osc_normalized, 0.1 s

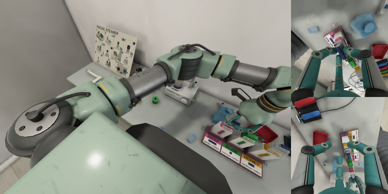R 479 -397 200, 1 0 -100, -74 68 0, 47, tips 0 -31 147, 27 16 147, -28 16 147. L 445 -168 171, 0 1 -100, 100 0 0, 17, tips 0 20 147, 12 -8 146, -12 -8 146. Base. Camera 86 39 602, 48 34 -81, 58 -82 0

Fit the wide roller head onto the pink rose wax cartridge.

[0.000, 0.000, 0.000, 0.000, 0.000, 0.000, 0.33, 0.000, 0.000, 0.000, 0.000, 0.000, 0.000, 0.000, 0.000, 0.000, 0.003, 0.004, -0.021, 0.000, 0.000, 0.000, 0.99, 0.000, -0.022, 0.001, -0.020, 0.008, 0.000, 0.019, 0.013, -0.001, 0.000, 0.000, 0.000]
